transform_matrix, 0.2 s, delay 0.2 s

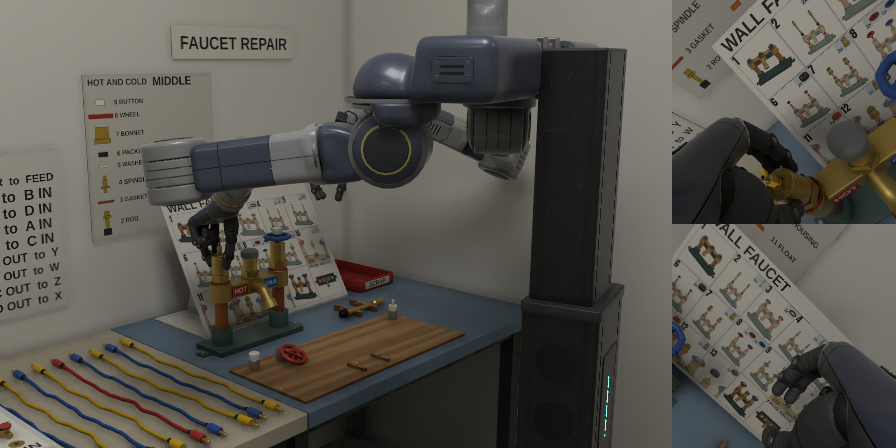R 491 -303 1092, 0 0 -100, 100 -5 0, 30, tips 15 24 124, 24 69 126, 6 69 125, -10 40 66, -21 39 60. L 558 -8 999, 0 0 -100, -96 28 0, 23, tips 15 -28 124, 24 -65 126, 6 -66 125, -10 -42 57, -21 -41 52. Base. Camera -394 1158 1380, 50 -84 -20, -86 -51 0
right matrix: 0.049 0.999 0.000 0.491 0.999 -0.049 0.003 -0.303 0.003 0.000 -1.000 1.092; gripper: 0.030; thumb: 0.015 0.024 0.124; index: 0.024 0.069 0.126; middle: 0.006 0.069 0.125; ring: -0.010 0.040 0.066; little: -0.021 0.039 0.060
left matrix: -0.283 -0.959 0.000 0.558 -0.959 0.283 -0.002 -0.008 0.002 -0.001 -1.000 0.999; gripper: 0.023; thumb: 0.015 -0.028 0.124; index: 0.024 -0.065 0.126; middle: 0.006 -0.066 0.125; ring: -0.010 -0.042 0.057; little: -0.021 -0.041 0.052
base: 0.000 0.000 0.000

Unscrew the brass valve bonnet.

right index: 0.023 0.069 0.126; middle: 0.007 0.069 0.125; ring: -0.010 0.041 0.066; little: -0.020 0.039 0.060
left matrix: 0.548 -0.836 0.001 0.558 -0.836 -0.548 -0.004 -0.007 0.004 0.002 -1.000 1.000; gripper: 0.008; thumb: 0.018 -0.049 0.117; index: 0.021 -0.050 0.121; middle: 0.006 -0.055 0.121; ring: -0.010 -0.042 0.056
